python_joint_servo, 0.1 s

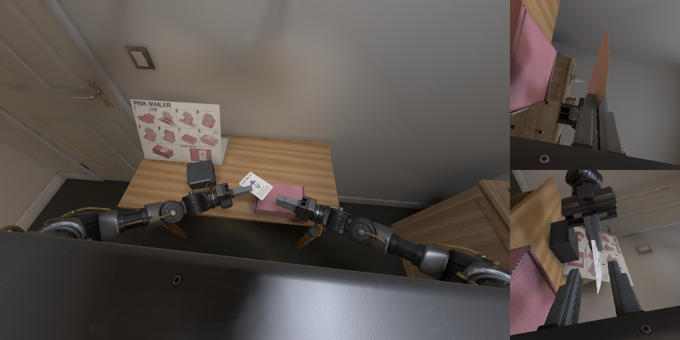R joints 20 42 -72 99 -1 26 -59, 392 -56 945, 26 97 0, 0 0 100, 30. L joints 21 41 -72 98 6 22 124, 426 62 946, 38 -92 0, -1 0 100, 0. Torso joints 876. Base. Head 6 57. Camera 120 7 1559, 54 6 -84, 10 -99 0
right.servo_j([0.357, 0.728, -1.252, 1.733, -0.015, 0.452, -1.025])
right.gripper.move(0.030)
left.servo_j([0.360, 0.712, -1.261, 1.717, 0.110, 0.384, 2.158])
left.gripper.move(0.000)
torso.move(0.876)
base.move(0.000, 0.000, 0.000)
head.move(0.103, 0.995)

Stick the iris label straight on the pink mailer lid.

right.servo_j([0.356, 0.728, -1.252, 1.733, -0.015, 0.452, -1.024])
left.servo_j([0.361, 0.712, -1.261, 1.714, 0.108, 0.388, 2.158])
head.move(0.100, 0.994)
